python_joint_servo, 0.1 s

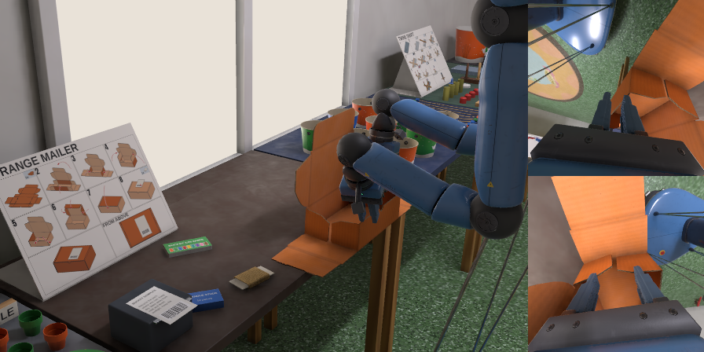R joints -8 4 104 9 -107 -79, 450 -131 843, -1 14 -99, -100 1 1, 62. L joints -3 -11 119 29 -103 -68, 360 96 860, 1 -47 -88, 98 17 -8, 21. Torso joints 696. Base. Camera -217 1376 1513, 53 -76 -37, -82 -57 1
right.servo_j([-0.139, 0.070, 1.815, 0.151, -1.868, -1.375])
right.gripper.move(0.062)
left.servo_j([-0.054, -0.199, 2.070, 0.506, -1.801, -1.187])
left.gripper.move(0.021)
torso.move(0.696)
base.move(0.000, 0.000, 0.000)

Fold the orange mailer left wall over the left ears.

right.servo_j([-0.137, 0.071, 1.792, 0.153, -1.861, -1.376])
left.servo_j([0.245, -0.238, 2.042, 0.649, -1.839, -1.130])
left.gripper.move(0.000)
